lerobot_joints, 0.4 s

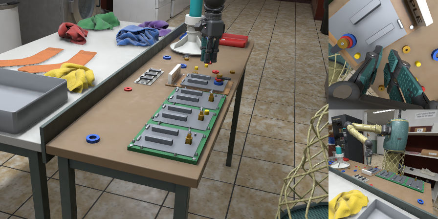R joints 111 83 40 130 -108 -66 45, 466 -420 89, 0 1 -100, 10 -100 -1, 15. Torso joints 774. Camera 1073 864 515, -29 -86 -42, -95 30 5
{"j1.pos": 110.8, "j2.pos": 82.5, "j3.pos": 39.6, "j4.pos": 130.4, "j5.pos": -107.8, "j6.pos": -65.8, "j7.pos": 44.9, "grip.pos": 13, "t1.pos": 773.7}

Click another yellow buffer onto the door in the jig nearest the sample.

{"j1.pos": 111.1, "j2.pos": 97.7, "j3.pos": 43.2, "j4.pos": 128.4, "j5.pos": -108.9, "j6.pos": -72.1, "j7.pos": 46.7, "grip.pos": 13, "t1.pos": 774.4}
